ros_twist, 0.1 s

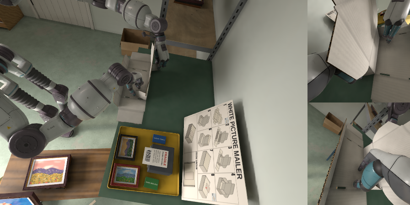R 738 -10 883, 22 -13 -97, 35 94 -5, 24, tips 21 27 153, 22 88 155, 9 55 89. L 847 201 892, -6 -5 -100, -63 78 0, 0, tips 20 -47 152, 25 -63 155, 9 -56 78. Base. Camera 818 -557 1692, 4 51 -86, 98 14 12

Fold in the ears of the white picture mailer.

right_twist: {linear: {x: -0.011, y: -0.019, z: 0.002}, angular: {x: 0.00, y: 0.00, z: 0.00}}
right_gripper: {position: 0.025}
right_thumb: {thumb_x: 0.000, thumb_y: 0.000, thumb_z: 0.000}
right_index: {index_x: 0.000, index_y: 0.000, index_z: 0.000}
right_middle: {middle_x: 0.000, middle_y: 0.000, middle_z: 0.000}
left_twist: {linear: {x: 0.000, y: 0.000, z: 0.000}, angular: {x: 0.00, y: 0.00, z: 0.00}}
left_gripper: {position: 0.000}
left_thumb: {thumb_x: 0.000, thumb_y: 0.000, thumb_z: 0.000}
left_index: {index_x: 0.000, index_y: 0.000, index_z: 0.000}
left_middle: {middle_x: 0.000, middle_y: 0.000, middle_z: 0.000}
cmd_vel: {linear: {x: 0.000, y: 0.000}, angular: {z: 0.00}}
